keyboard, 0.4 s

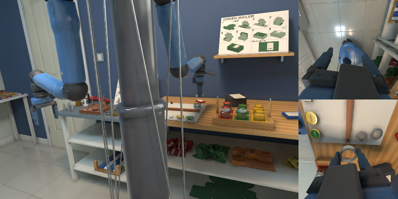R 316 347 1349, -1 100 0, 19 0 98, 51. L -563 339 1014, 0 100 0, 61 0 79, 94. Base. Camera 1284, -2 26 97, 100 7 0

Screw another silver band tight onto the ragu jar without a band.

R> d76 f4 s48 q15 x8
